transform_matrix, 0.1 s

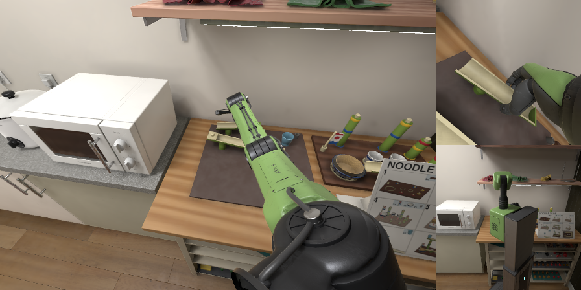R 597 -600 66, -15 -15 -98, 71 -71 0, 41, tips 15 20 124, 24 75 125, 6 76 125, -10 41 57. Base. Head -40 45. Camera 113 -53 643, 54 -45 -70, -64 -77 0
matrix: 0.690 0.707 -0.152 0.597 0.691 -0.707 -0.152 -0.600 -0.215 0.000 -0.977 0.066; gripper: 0.041; thumb: 0.015 0.020 0.124; index: 0.024 0.075 0.125; middle: 0.006 0.076 0.125; ring: -0.010 0.041 0.057
base: 0.000 0.000 0.000
head: -0.696 0.782

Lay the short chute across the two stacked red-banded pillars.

matrix: 0.691 0.707 -0.153 0.596 0.690 -0.708 -0.154 -0.599 -0.217 0.001 -0.976 0.070; gripper: 0.026; thumb: 0.015 0.037 0.120; index: 0.022 0.065 0.123; middle: 0.006 0.065 0.122
